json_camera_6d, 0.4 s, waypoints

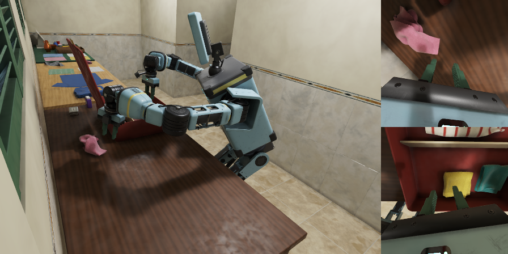R -251 -189 1379, -13 90 42, -72 -38 58, 40. L -378 34 1047, -27 84 46, 92 37 -15, 40. Base. Camera 654, 6 -89 -45
{"right": {"position": [-0.251, -0.189, 1.379], "rotation": [-0.682, 0.221, -0.697, -0.718, -0.379, 0.584], "gripper": 0.040}, "left": {"position": [-0.378, 0.034, 1.047], "rotation": [0.296, -0.384, 0.875, 0.916, 0.373, -0.147], "gripper": 0.040}, "base": [0.000, 0.000, 0.000]}

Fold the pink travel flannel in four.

{"right": {"position": [-0.254, -0.193, 1.375], "rotation": [-0.664, 0.222, -0.714, -0.738, -0.348, 0.578], "gripper": 0.040}, "left": {"position": [-0.391, 0.039, 1.056], "rotation": [0.382, -0.334, 0.862, 0.876, 0.428, -0.222], "gripper": 0.040}, "base": [0.000, 0.000, 0.000]}
